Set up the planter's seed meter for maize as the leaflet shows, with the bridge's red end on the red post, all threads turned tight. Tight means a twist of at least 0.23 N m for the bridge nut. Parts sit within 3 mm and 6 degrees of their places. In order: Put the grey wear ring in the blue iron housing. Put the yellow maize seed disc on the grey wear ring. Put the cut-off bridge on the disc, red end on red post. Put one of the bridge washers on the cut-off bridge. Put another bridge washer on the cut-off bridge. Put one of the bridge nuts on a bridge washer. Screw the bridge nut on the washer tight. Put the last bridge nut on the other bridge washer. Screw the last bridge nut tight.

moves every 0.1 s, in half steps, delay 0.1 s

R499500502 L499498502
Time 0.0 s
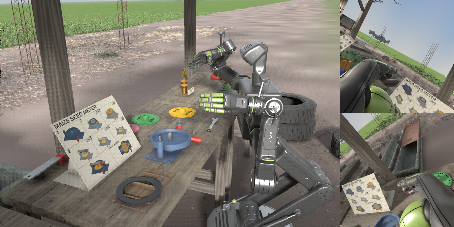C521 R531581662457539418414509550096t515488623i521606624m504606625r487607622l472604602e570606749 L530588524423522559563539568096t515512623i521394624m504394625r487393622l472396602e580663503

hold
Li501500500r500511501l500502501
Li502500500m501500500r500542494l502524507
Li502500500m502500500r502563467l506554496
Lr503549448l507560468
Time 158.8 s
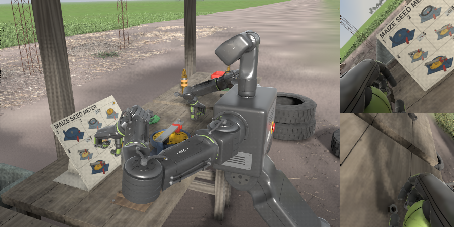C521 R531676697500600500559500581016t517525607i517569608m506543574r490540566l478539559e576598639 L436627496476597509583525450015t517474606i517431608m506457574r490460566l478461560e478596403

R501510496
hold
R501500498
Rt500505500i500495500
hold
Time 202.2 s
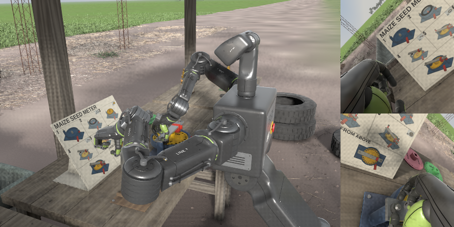C521 R480651576494600506426492567013t517527607i517566608m507543574r490541564l478540558e532571618 L436627495476597509583525450015t517474606i517431608m506457574r490460566l478461560e478595403

R497498501499398502500r500499501e598504554
R500498500500398500500
R500496500500408500500l501500501e557474513
R498496499497438501500
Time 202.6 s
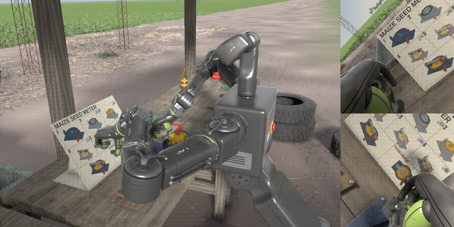C521 R479652576492600501400492497013t517527607i517566608m507543574r490540566l478539559e552570629 L436627496476597509583525450015t517474606i517431608m506457574r490460566l478461560e478595402

R498496499497464501500
R500498500500474500500
R500498500500476500500
R502498501500478500500e492478485
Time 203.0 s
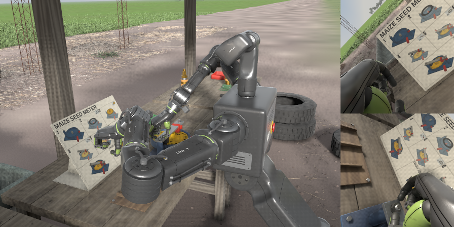C521 R479651575492600497408492462013t517527607i517566608m507543574r490540566l479539560e554564627 L436627496476597509583525450015t517474606i517431608m506457574r490460566l478461560e478595403

R502498501500478500500e499498497
R502498501500476500500e503516509
R500498500500476500500
R501498498500468500500
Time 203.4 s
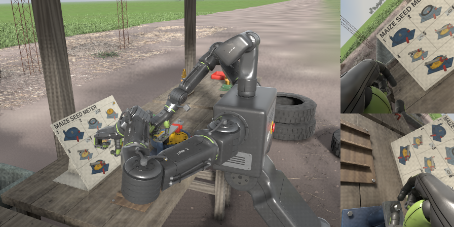C521 R478651575493600496416491447013t517527607i517566608m507543574r490540566l479539560e553562626 L436627495476597509583525450015t517474606i517431608m506457574r490460566l478461560e478595403

R503498499500456500500
R504498501500460500500
hold
hold
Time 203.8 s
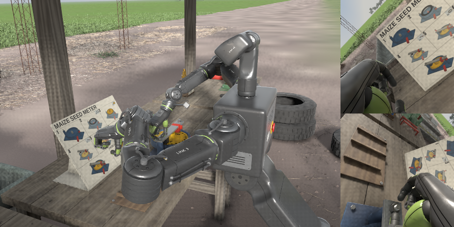C521 R478651575494600494432492427013t517527607i517566608m507543574r490540566l479539560e556578633 L436627496476597509583525450015t517474606i517431608m506457574r490460566l478461560e478595402

hold
hold
hold
R502500501
Rt500505500i500495500
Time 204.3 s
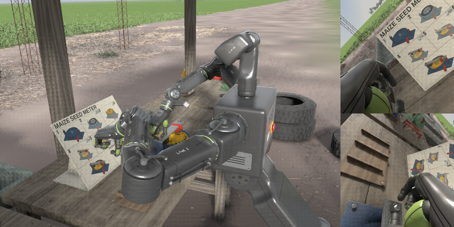C521 R478651575494600494434492426013t517527607i517566608m507543574r490540566l479539560e556578633 L436627495476597509583525450015t517474606i517431608m506457574r490460566l478461560e478595402

R503500499
R503500499i500495500
Rt500498499i500495500
Ri501495500
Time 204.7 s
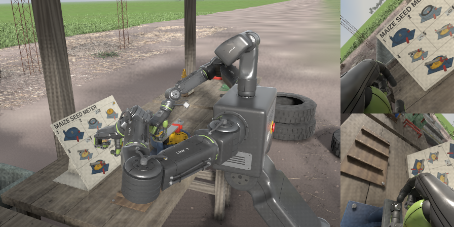C521 R479651575494600494434492426007t517530607i518562608m507543574r490540566l479539560e556579633 L436627496476597509583525450015t517474606i517431608m506457574r490460566l478461560e478595402

Ri501495500
Rt501503499i501497498
Rt502512496i502491494m500500498r500501498l500500498
Rt502518492i503485490m500500497r500500497
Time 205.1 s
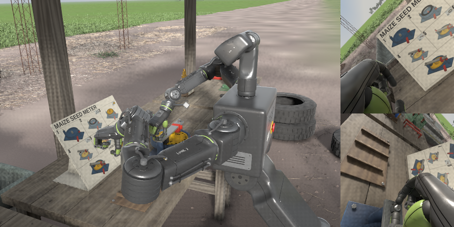C521 R478651575494600494434492426006t517529606i519558608m507543574r490540566l479539560e556579633 L436627495476597509583525450015t517474606i517431608m506457574r490460566l478461560e478595402

Rt502519490i503483488m500500497l500500497
Rt502520489i504480487m500500497r500500497
R502500501500514500500m500500497r500500497l501500498
R502500501500528500500m500500497r500500497l501501498e507484498
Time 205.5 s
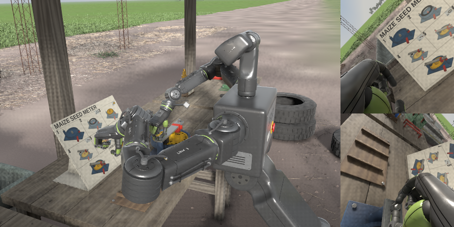C521 R479651575494600494434492426004t517532607i519559608m507543570r490540562l479540557e556578633 L437627496476597509583525450015t517474606i517431608m506457574r490460566l478461560e478595403

R502502501500534500500m500500497r500500497l500501498
R502502501499534502500e502478494
R502502501500534500500m500500497r500501497l500500498e503494499
R500500500498532499500
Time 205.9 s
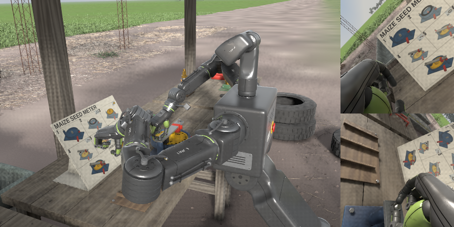C521 R479651575493600496419492442004t516532607i518559609m507543567r491540559l479541554e557573632 L437627495476597509583526450015t517474606i517431608m506457574r490460566l478461560e478595403

R499500502499522502500m500501498l500501498
hold
R499500502500502500500m500501498r499501499l500501499
hold
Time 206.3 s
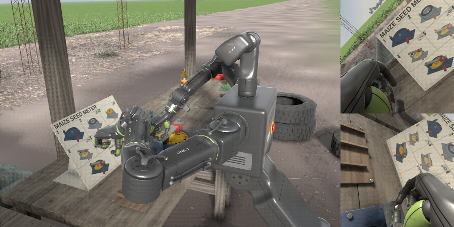C521 R479651575492600496411491455005t515532607i518559609m507544564r491541557l478541552e558575632 L437627496476597509583525450015t517474606i517431608m506457574r490460566l478461560e478595403

hold
R502502501500516500500r500502499l500500499e505532510
R502502501500534500500
R501500503500542500500
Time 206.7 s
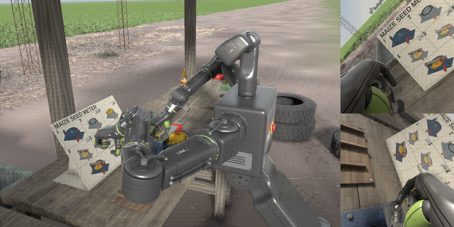C521 R479651575492600497409492459005t515532607i518559609m507545562r490542556l478542551e558577633 L436627495476597509583525450015t517474606i517431608m506457574r490460566l478461560e478595403

R501500503499538502500
R501500503499524502500
hold
R499500502500504500500
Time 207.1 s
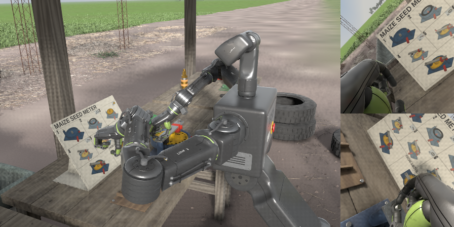C521 R479651575491600498402491482005t515532607i518559609m507545562r490543555l478542551e557581634 L436627495476597509583525450015t517474606i517431608m506457574r490460566l478461560e478595403

hold
hold
R502500501500516500500
R502500501500532500500
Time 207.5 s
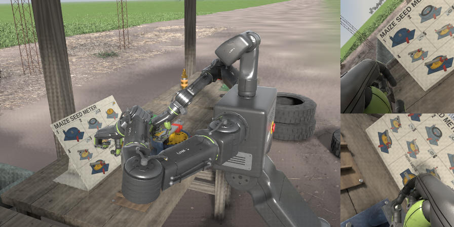C521 R479651575491600498402491483005t515532607i518559609m507545562r490543555l478542551e557581634 L436627495476597509583526450015t517474606i517431608m506457574r490460566l478461560e478595403

R502500501500538500500t506519487
R502500501500536500500
R502500501499522502500
R502500501499510502500
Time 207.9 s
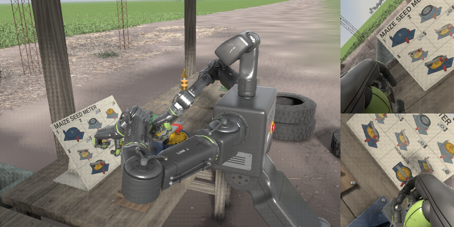C521 R479651575491600501401491507005t515532607i518559609m507545562r490543555l478542551e552583633 L436627495476597509583525450015t517474606i517431608m506457574r490460566l478461560e478595403

R501500503500504500500
hold
R501500503500504500500
R502500501500518500500
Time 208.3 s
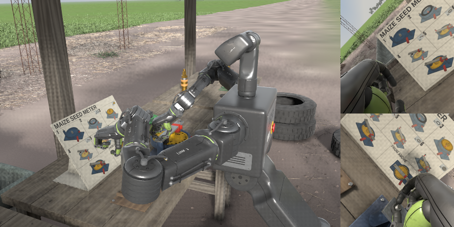C521 R479651575491600501401491511005t514532607i518559609m507545562r490543555l478542551e551583632 L436627495476597509583525450015t517474606i517431608m506457574r490460566l478461560e478595403

R502500501500532500500
R502500501500538500500e460496482
R504500501500536500500
R504500501500524500500
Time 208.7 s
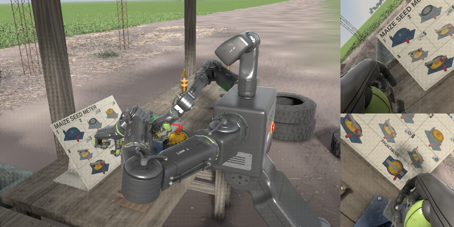C521 R479651575491600503405491531005t513532607i518560610m507545562r490543555l478542551e546583630 L436627495476597509583525450015t517474606i517431608m506457574r490460566l478461560e478595403

hold
Rt509520487i504480486
hold
Rt508515490i503484490
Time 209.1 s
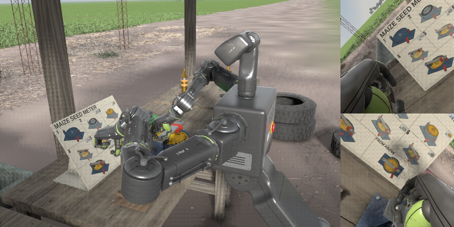C521 R479651575491600503408491537005t513532608i519560610m507545562r490543555l478542551e543583629 L436627495476597509583525450015t517474606i517431608m506457574r490460566l478461560e478595403

Rt502506497i500494497
Rt500499500i500501500
Rt500496500i500503500
Rt499494500i499505500
Rt502493500i499509499m500499505r500498504l500499504
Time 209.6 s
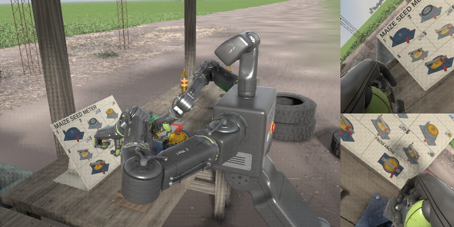C521 R479651575492600504408491538007t513531607i518561610m507545562r490543555l478542551e543583629 L436627495476597509583525450015t517474606i517431608m506457574r490460566l478461560e478595403

Rt503498499i499505498m500499506l500499503
Rt504501499i500502498m500500506r500498507l501498506
Ri500499499m499500506r500499504l501499503
Rt502501500m499500506l500500503
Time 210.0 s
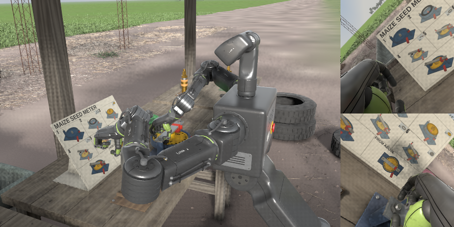C521 R479651576492600504408491538014t515526607i517568608m507544568r490541560l478540555e543583629 L436627496476597509583525450015t517474606i517431608m506457574r490460566l478461560e478595403

Ri500499500r500500502l500500502
Rm500500502
Rr500500502
R502494501r500500502l501500501
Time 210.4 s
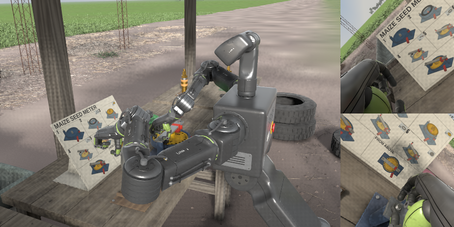C521 R479651575492600504408491538013t517527607i517567608m506543574r490541564l478540558e543583629 L436627495476597509583525450015t517474606i517431608m506457574r490460566l478461560e478595403

R502470501
R504442501501498503500
R506420506504486508500e543460510
R513410517508476515500e571464520
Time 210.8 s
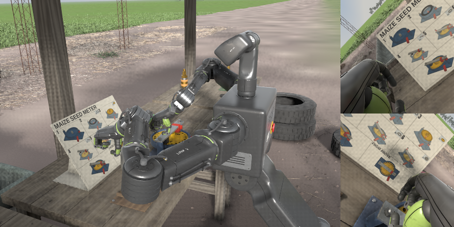C521 R479643576490599504407489536013t517527607i517567608m506543574r490541566l479540559e545580629 L436627495476597509583525450015t517474606i517431608m506457574r490460566l478461560e478595403

R525412540508472520500e609486533
R535420560509470522500e640512537
R537426572509470522500
R537432572508472520500
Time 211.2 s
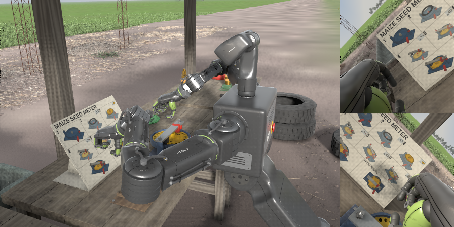C521 R484625585474596507405474514013t517527607i517567608m506543574r490541566l479540559e567577635 L436627495476597509583525450015t517474606i517431608m506457574r490460566l478461560e478595402

R531444559508476515500
R522456541507482511500
R510476520504490506500
hold
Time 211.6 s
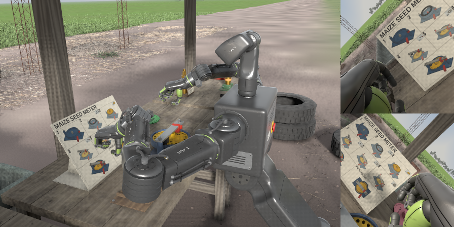C521 R489614596463593506407463498013t517527607i517567608m506543574r490541566l479540559e592585637 L437627496476597509583525450015t517474606i517431608m506457574r490460566l478461560e478595402

R500498500500500500500
hold
hold
hold
